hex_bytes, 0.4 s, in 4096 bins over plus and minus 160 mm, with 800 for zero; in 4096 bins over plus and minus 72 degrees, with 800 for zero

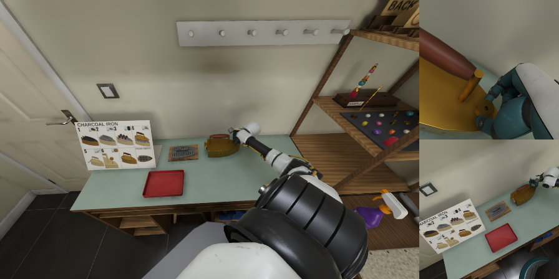R 163 671 633, -14 99 -2, -10 1 100, 10, tips 16 29 124, 16 65 125, 7 44 64, -10 42 56, -22 41 51. Base. Camera 762, 0 72 70, 100 0 0

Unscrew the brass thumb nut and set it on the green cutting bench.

7FC7FF80A85C7CB514FFF7F47E680D7FE80D80780080A7F480880D7FE800800800800800800
